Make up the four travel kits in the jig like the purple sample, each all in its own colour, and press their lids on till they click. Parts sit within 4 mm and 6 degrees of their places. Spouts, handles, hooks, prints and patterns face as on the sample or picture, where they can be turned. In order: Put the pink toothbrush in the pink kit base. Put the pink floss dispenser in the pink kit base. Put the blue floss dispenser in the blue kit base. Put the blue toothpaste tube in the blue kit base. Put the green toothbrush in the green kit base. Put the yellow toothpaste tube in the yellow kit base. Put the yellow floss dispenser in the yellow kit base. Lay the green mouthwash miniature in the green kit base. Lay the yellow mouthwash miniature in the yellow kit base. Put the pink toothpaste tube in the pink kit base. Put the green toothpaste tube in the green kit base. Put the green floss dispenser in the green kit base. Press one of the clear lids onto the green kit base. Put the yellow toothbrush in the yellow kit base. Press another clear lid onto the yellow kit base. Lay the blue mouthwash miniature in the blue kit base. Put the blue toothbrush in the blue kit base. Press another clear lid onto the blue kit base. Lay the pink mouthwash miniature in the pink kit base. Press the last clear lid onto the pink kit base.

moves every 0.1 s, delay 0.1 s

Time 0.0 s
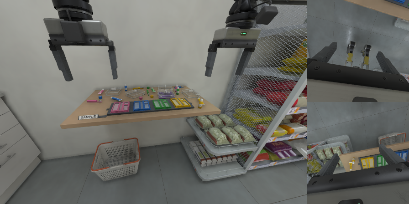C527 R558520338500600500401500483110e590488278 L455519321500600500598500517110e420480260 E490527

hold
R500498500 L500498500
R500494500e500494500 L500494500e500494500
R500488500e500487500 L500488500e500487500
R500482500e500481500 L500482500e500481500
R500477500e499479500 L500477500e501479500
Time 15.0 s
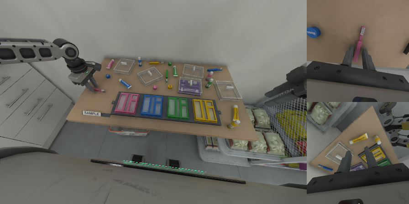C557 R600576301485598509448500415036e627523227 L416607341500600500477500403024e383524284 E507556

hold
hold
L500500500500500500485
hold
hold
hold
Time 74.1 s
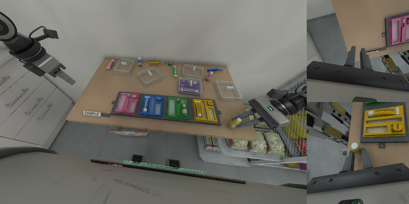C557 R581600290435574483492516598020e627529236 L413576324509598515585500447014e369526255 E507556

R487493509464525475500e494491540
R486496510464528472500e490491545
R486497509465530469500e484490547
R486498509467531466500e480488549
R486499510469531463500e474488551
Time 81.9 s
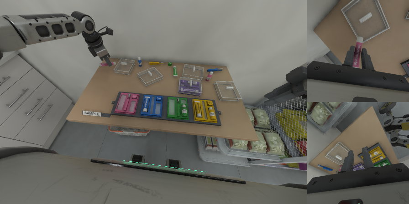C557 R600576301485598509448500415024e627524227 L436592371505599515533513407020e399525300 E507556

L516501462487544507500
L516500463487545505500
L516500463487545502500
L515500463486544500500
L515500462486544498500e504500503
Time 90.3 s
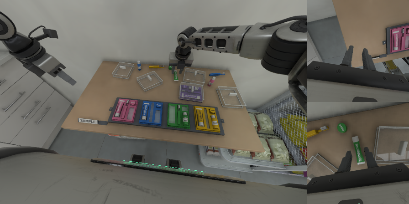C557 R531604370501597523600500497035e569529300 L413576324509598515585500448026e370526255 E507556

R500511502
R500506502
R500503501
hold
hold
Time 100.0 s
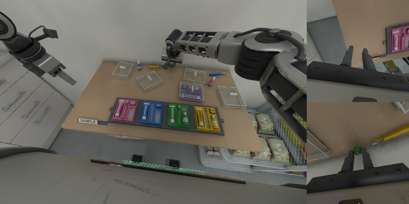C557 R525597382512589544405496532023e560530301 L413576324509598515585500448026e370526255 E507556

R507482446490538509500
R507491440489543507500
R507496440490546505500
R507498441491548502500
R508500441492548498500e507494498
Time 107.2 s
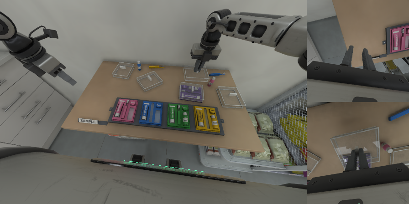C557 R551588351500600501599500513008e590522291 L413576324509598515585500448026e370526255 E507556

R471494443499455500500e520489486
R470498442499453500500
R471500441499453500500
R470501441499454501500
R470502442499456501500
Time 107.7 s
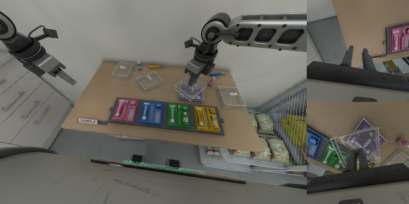C557 R538586324501600501563499578008e598519286 L413576324509598515585500448026e370526255 E507556

R473507447499462500500
R477514455499470500500e491504507
R484518470499480500500e492505507
R493517486499489500500
R498511496
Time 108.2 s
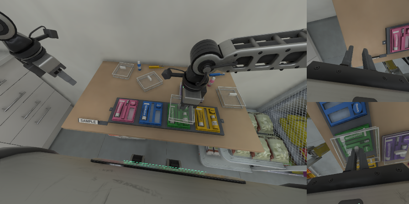C557 R526593301500600500512500599008e595521288 L413576324509598515585500448026e370526255 E507556

hold
hold
hold
R500504500
R500508500
R499509500
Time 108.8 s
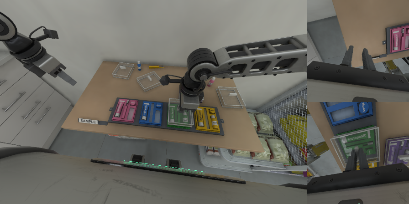C557 R526595301500600500511500599008e595523289 L413576324509598515585500448026e370526255 E507556

R499509500
R500508500
R500507500
R500506500
R500506500
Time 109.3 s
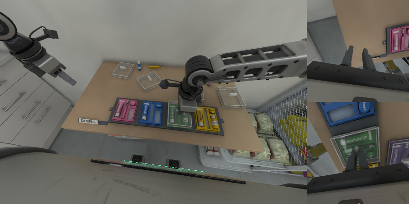C557 R526599301500600500511500599008e594525289 L413576324509598515585500448026e370526255 E507556

hold
hold
hold
R500504500
R500505499
R500506499
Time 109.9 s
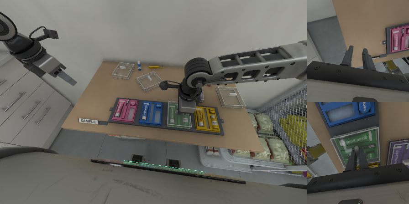C557 R526600301500600500511500599008e594526290 L413576324509598515585500448026e370526255 E507556

R500507500
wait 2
R500504500
R500501499500500500513
R500500499
hold
R500500500
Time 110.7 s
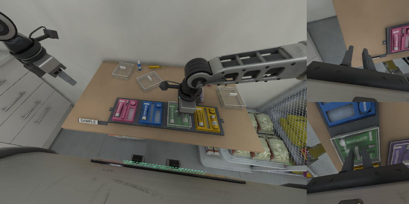C557 R526600301500600500511500599021e594526289 L413576324509598515585500448026e370526255 E507556

R500499500 L501500501
R500494500 L505500504500501500500
R501486500500502500500 L511500508501502501500
R504475500500511501500 L522500516502504502500
R508466501501523501500 L533500523502507502503
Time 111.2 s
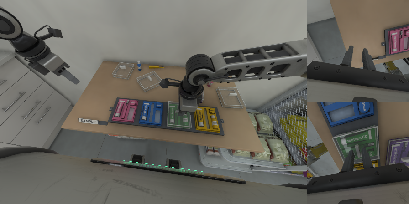C557 R527593301499600500522500597021e596523288 L420576329508598516583502444026e371524261 E507556

R517466501501535502500e519481483 L543500529503510503500e519484546
R525470500500542502500e525484476 L548500534504512504500e525483551
R530477499500545503500e528490472 L550500536505513504500e531485550
R532484500499546503500e528495470 L551501535505515504500e535489547
R532489500499546503500e525498469 L550500535506516505500e539490544
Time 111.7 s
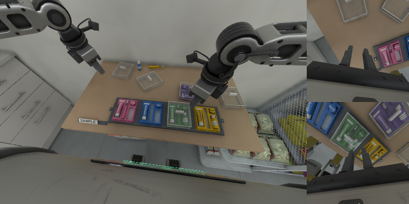C557 R539580301496600502580502560021e609516275 L443576345506598521569511428029e385516287 E507556

R532492500499545503500e524500468 L550500536506516506500
R531494499499545503500 L550500536506516506500
R531496500498545503500 L551501536506516506500
R530497500498546503500 L550504536505516507500
R530498500498546503500 L550506536505516507500
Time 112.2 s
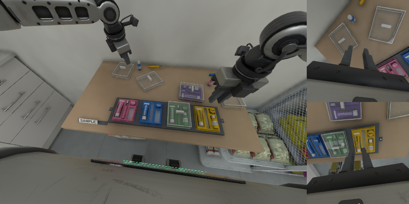C557 R556577301493600504598508480021e620517259 L470577364502596529543526413029e411514306 E507556

R531499500497545504500 L549510535505515507500
R531499500497545504500 L548515535505515506500e560511517
R531500500497545504500 L546523533504514506500
R531500500497545504500 L541530530504512506500
R533500500496545505500 L530536522504510505500
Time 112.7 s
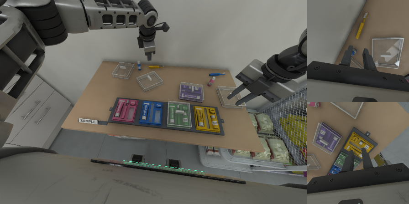C557 R574576301489599507542511410021e626521243 L497588383498593536514536408029e443523314 E507556

R534500500496545505500 L518538515503508504500
R535500500495545505500 L508531508502505503500
R537500500495544505500 L502520504501503502500
R537500500496540505500 L499509502
R534500499496534504500
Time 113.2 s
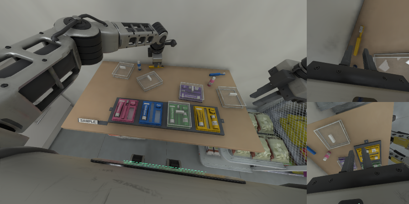C557 R592576301486599509471504404021e627525230 L500600386497592539506539408029e454532313 E507556

R526500499497524503500
R517500500498515501500
R508500501499507500500
hold
R500500500
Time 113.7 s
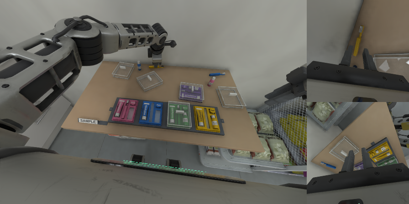C557 R600576301485598509447500415021e628526227 L500600386497592539506539408029e454532313 E507556

hold
L500501500
L500506503
L500512506
L499515507
L499514506
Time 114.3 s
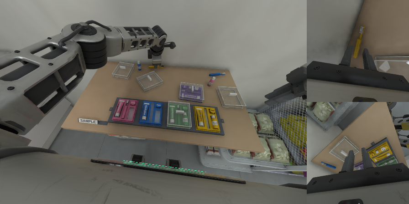C557 R600576301485598509448500415021e627526227 L500605388497592538506539408029e457536312 E507556

L500510505501500500500
L501507503
hold
L500501500
hold
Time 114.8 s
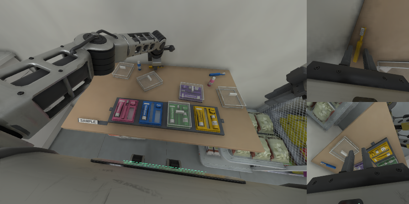C557 R600576301485598509448500415021e628526227 L500607389497592539506539408029e460539311 E507556

L499500500500500500484
hold
hold
hold
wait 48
L500500500500500500516
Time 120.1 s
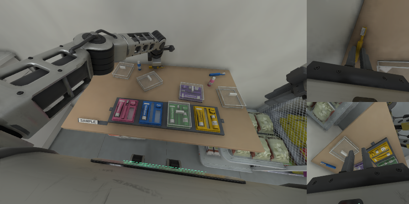C557 R600576301485598509448500415021e628526227 L500607389497592539506539408013e460539311 E507556

hold
hold
hold
L500498500
L501494498
L501489496
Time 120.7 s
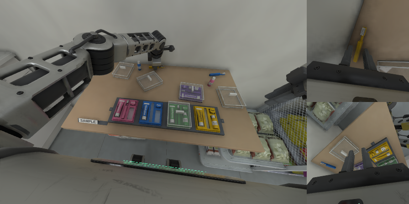C557 R600576301485598509448500415021e628526227 L500607389497592539506539408029e459538312 E507556

L500486494
L499486494e488485504
L500489495
L501493497
hold
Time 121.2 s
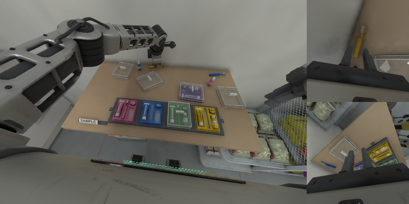C557 R600576301485598509448500415021e628526227 L500600386497592539506539408029e454532313 E507556

hold
hold
L500506502500501500500
L500512504
L500515506
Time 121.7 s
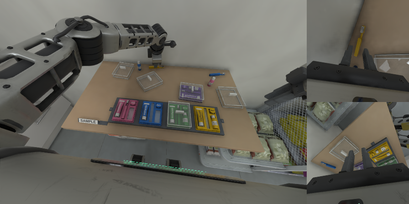C557 R600576301485598509448500415021e628526227 L500603387498592539505539408029e455534313 E507556

L500514506
L500511504
L500506503
L500502501
L500501500
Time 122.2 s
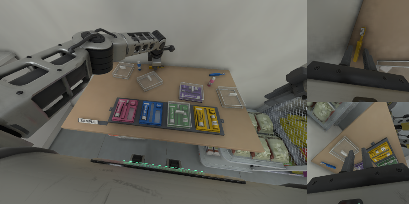C557 R600576301485598509448500415021e628526227 L500607389498592539505539408029e460538311 E507556

hold
L500500500500500500484
hold
hold
L500500500500500500497
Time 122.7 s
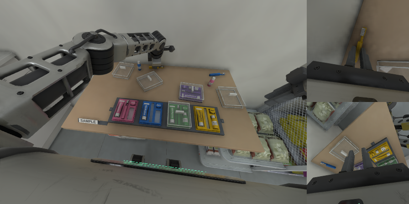C557 R600576301485598509448500415021e628526227 L500607389498592539505539408013e460538311 E507556

hold
hold
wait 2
L500495499
L501489496
L507481490
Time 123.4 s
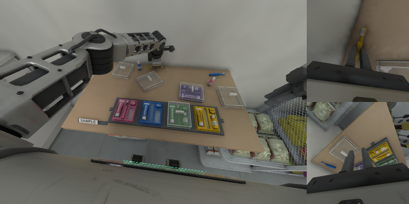C557 R600576301485598509448500415021e627526227 L500606389498592539505539408012e458537312 E507556

L515477483
L526482473
L534493466e506487499
L532507467e512495498
L523515475
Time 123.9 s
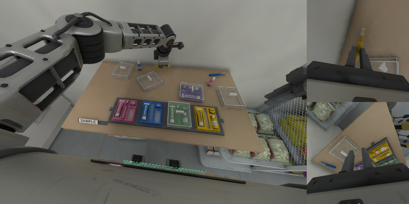C557 R600576301485598509448500415021e628526227 L512599376498592540505540408012e458530313 E507556

L512518487
L505514496
L501508500
L500503500
hold
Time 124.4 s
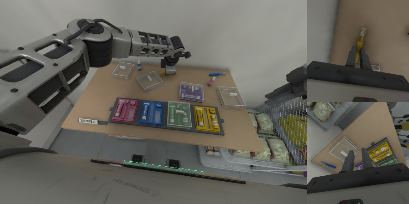C557 R600576301485598509448500415021e628526227 L517605371498592539505539408012e461533312 E507556

hold
hold
L500502500
L500505500
L500505500
L500503500500501500516
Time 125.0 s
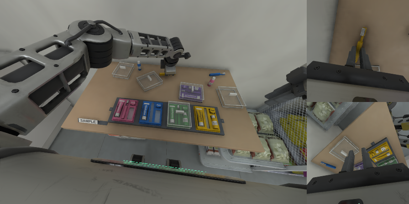C557 R600576301485598509448500415021e628526227 L517607371498592539505539408012e461534312 E507556

hold
L500501500500500500500
hold
L500499500
L500495498
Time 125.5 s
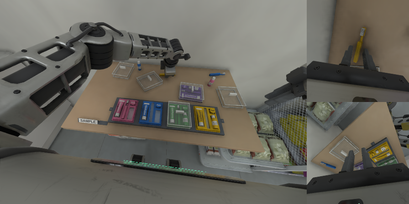C557 R600576301485598509448500415021e627526227 L517607371498592539505539408028e461534312 E507556

L500490497
L500479498
L500470499
L500466501e495479502
L500468501e497478500
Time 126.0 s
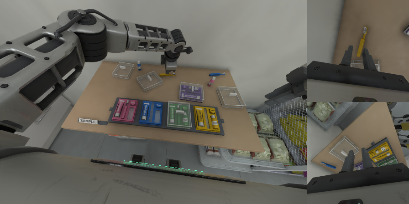C557 R600576301485598509448500415021e628526227 L517595370498592539505539408028e458527313 E507556

L500475502e498486500
L500485502e500494500
L500493502
hold
hold
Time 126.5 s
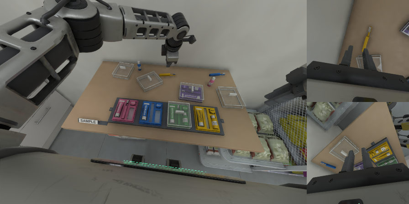C557 R600576301485598509448500415021e628526227 L517588371498592539505539408028e458523313 E507556

B500500499
B500500490
B500500473
R501500499 L501500500 B500500455
L502500499 B500500443
R501500499 B500500438
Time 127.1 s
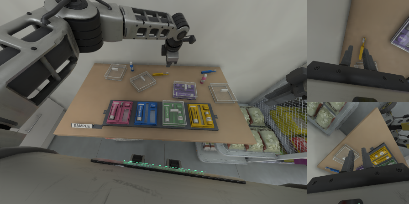C557 R600576301485598509447500415021e627526226 L517588371498592539505539408028e458523313 E507556

L501500500 B500500440
B500500448
B500500463
R499500501 L499500500 B500500482
L498500500
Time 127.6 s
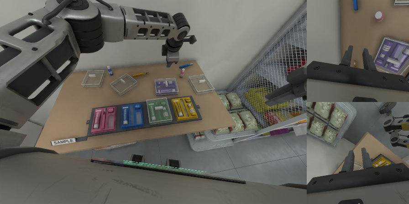C557 R600576301485598509448500415021e627526226 L517588371498592539505539408028e458523313 E507556

R499500501 L497500501
hold
hold
hold
L496496500499499500500
L490493500498499499500
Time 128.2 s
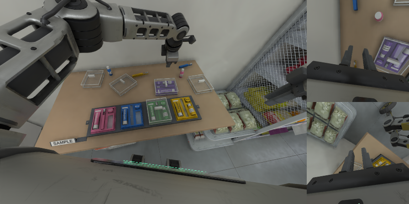C557 R600576301485598509448500415021e627526226 L517588371498592539505539408028e457523313 E507556

L476494500495497498500
L463497500492495498496
L451500501488492497500
L445503500485490497500e463502501
L443510500484489497500e466505499
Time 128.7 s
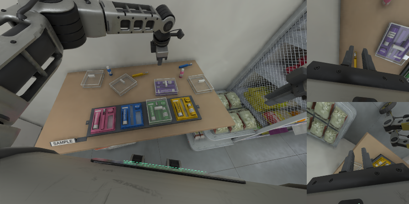C557 R600576301485598509448500415021e628526226 L496586371499597522517522404024e441522314 E507556

L446516500485489498500e474510499
L456524500487491499500e483516499
L469528500490493499500e494517500
L484524499493496500500
L494517499497498500500
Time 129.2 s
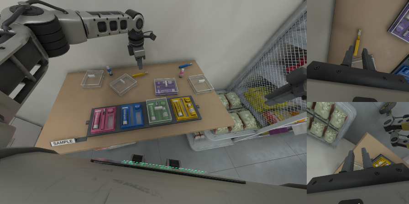C557 R600577301485598509448500415021e628526226 L476597371500600502531502405024e433529314 E507556

L499509500499499500500
hold
hold
hold
L500506500
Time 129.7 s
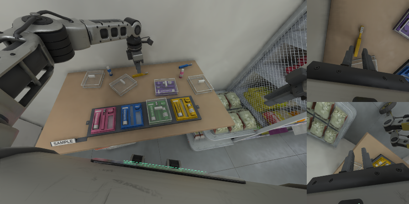C557 R600577301485598509448500415021e628526226 L475600371500600500532500405024e434531314 E507556

L499512500
L499516500
L499515500500499500500
L499511500
L500507500
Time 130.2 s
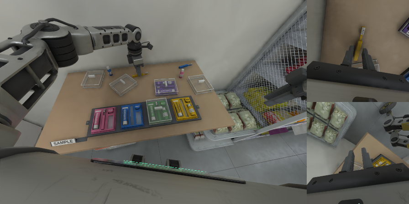C557 R600577301485598509448500415021e628526226 L474608371500600500533500406024e435535313 E507556

hold
L501501500
L500500500500500500485
hold
hold
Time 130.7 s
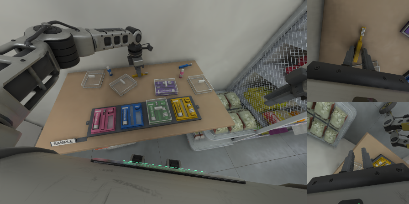C557 R600577301485598509448500415021e628526226 L475608371500600500533500406010e435535313 E507556

L500500500500500500497
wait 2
L500494500
L501487499500499500500
L506477494500494500500
L514472486500489500500
L525473475500483500500e493479500
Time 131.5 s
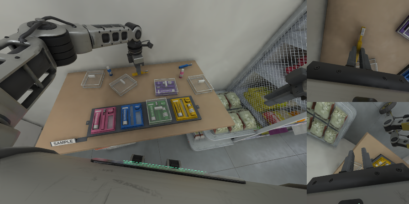C557 R600577301485598509448500415021e628526226 L476601369500600500539500408010e432531314 E507556

L534480464500479500500
L539488459500475501500
L540494458500473500500
L541498457500471500500e514494501
L541499457499470499500e521493502
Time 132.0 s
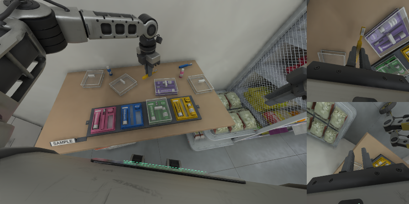C557 R600576301485598509448500415021e628526226 L497593348500600501577501436010e435524314 E507556

L542500457499470499500
L541501457500470500500
L541500457500470500500
L541500458500471500500
L541502458500474500500e536497495
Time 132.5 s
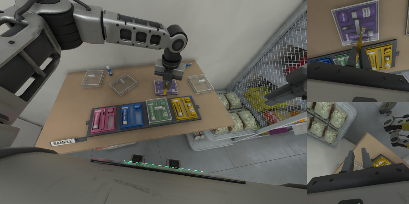C557 R600576301485598509448500415021e628526227 L520593325499600500599501485010e450522314 E507556

L539505459500476499500
L532512466500480499500
L524519475499485499500
L513520487500492500500
L505515495500497500500
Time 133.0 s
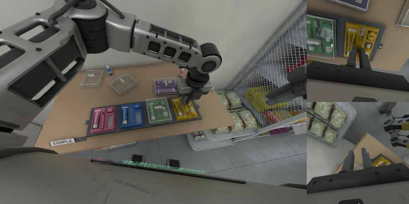C557 R600576301485598509448500415021e627526227 L535599309500600500599500516010e465525311 E507556

L501508500
hold
hold
hold
L498500501
L497501501
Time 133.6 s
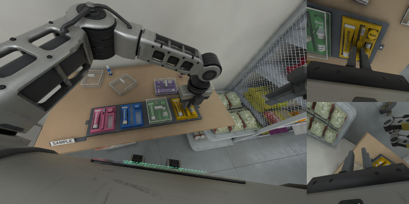C557 R600576301485598509448500415021e627526227 L535601309500600500599500516010e466526311 E507556

L498502501
L499503500
L500504500
L500505500
L500505500
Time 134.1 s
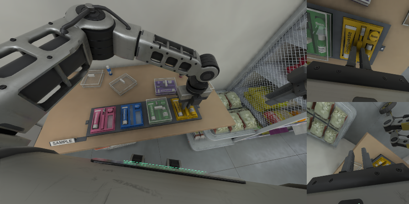C557 R600576301485598509448500415021e628526227 L534603309500600500599500516010e465527311 E507556

L500507500
hold
L500508500
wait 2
L500505500
L500502500
L500499500
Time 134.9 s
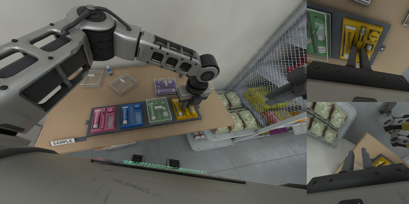C557 R600576301485598509448500415021e628526227 L534603309500600500599500516010e465527311 E507556

L500497500
L500496500
hold
hold
hold
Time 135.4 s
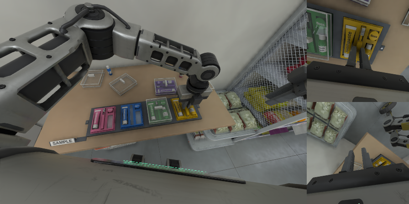C557 R600576301485598509448500415021e627526227 L534602309500600500599500516010e465526311 E507556

L500501500
L501503500
L501504500
L500505500
L500505500
L500505500
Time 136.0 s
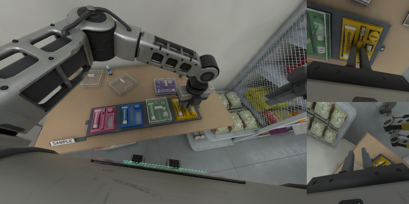C557 R600576301485598509448500415021e628526227 L534604309500600500599500516010e465527311 E507556

L500504500
hold
hold
hold
L500497500e499494500
L500494500
